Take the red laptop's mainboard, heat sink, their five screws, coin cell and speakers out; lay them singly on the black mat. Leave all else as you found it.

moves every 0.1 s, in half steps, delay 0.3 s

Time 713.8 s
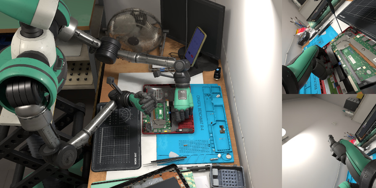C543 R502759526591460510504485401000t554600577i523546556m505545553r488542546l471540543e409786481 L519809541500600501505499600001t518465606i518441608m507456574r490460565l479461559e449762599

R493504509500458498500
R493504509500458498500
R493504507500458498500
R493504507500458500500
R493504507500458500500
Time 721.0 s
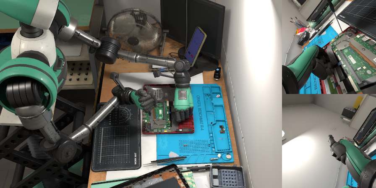C543 R502757526592461497490484402000t554600577i523546556m505544553r487542546l471540543e408786490 L519809541500600501505499600001t518465606i518441608m507456574r490460565l479461559e449762599

R500504502500492500500e503500486
R500504502500494500500
R502504502500496500500
R502504502500496500500
R502502502500496500500
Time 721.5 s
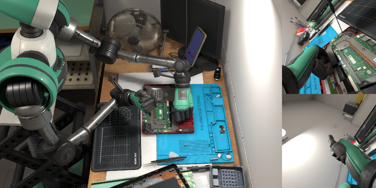C543 R502758526592460504497484401000t554600577i523546556m505544553r487542546l471540543e407787486 L519809541500600501505499600001t518465606i518441608m507457574r490460565l479461559e449762599

Ri500501500m500501500r500501502l500500502 Li499496503
hold
Ri500501499r500501501
R502502500500500500500i500501499
R502500500i500502498m500502498r500502497l500501498
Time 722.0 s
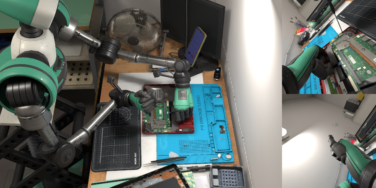C543 R502758527592461507500484401000t554600577i523546557m505544553r487542548l471540544e407787485 L519809541500600501505499600001t518465606i518441608m507457574r490460565l479461559e449762599

R502496498i500501500m500501500r500501501l500500501 Li499496503
R502492496500504500500i500501499r500501501
R503492494500512500500i500501500
R503496494500516500500i500502498m500502498r500502497l499502497
R503500494500518500500
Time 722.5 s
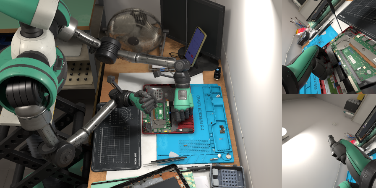C543 R502758527592461506500484401000t554600577i523546557m505544553r488542548l471540545e407787485 L519809541500600501505499600001t518465606i518441608m507457574r490460565l479461559e449762599

R504502498500510500500
R502502500500500500500l500501499
R500502502500492500500
R500504502500492500500
R500504502500492500500 Li499495504
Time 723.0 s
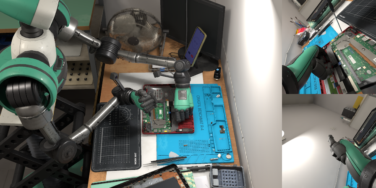C543 R502757525592461496489484402000t554600577i523546556m505544553r488542546l471540543e408786489 L519809541500600501505499600001t518465606i518441608m507457574r490460565l479461559e449762599

R502504502500492500500
R502504502500492500500
R502504502500494500500
R500504502500496500500
R500504502500496500500
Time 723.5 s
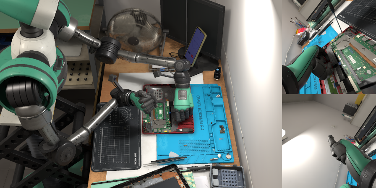C543 R502758526592461502496484401000t554600577i523546556m505544553r488542546l471540543e407787487 L519809541500600501505499600001t518465606i518441608m507457574r490460565l479461559e449762599

R500504502500496500500
R502504500i500501500m500501500r500501502l500500502
hold
Rr500501501
Rl500501501
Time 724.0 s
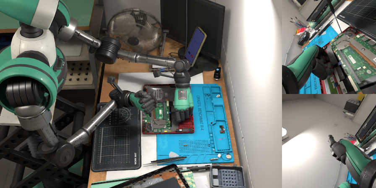C543 R502758526592460507500483401000t554600577i523546556m505544553r488542546l471540544e406787485 L519809541500600501505499600001t518465606i518441608m507457574r490460565l479461559e449762599

R502498500i501502498m500503499r500502497l500502497
R502494500 Li498496503
R502490498500504500500
R502492496500512500500i500502499m500502499
R502496496502518500500
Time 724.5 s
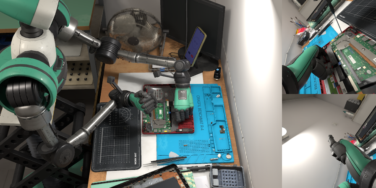C543 R502758526592461507500484401000t554600577i523546556m505545553r488542547l471541544e406787485 L519809541500600501505499600001t518465606i518441608m507457574r490460565l479461559e449762599

R504500498502518500500
hold
R502502500500498500500
R500504500500492500500
R500504502500492500500
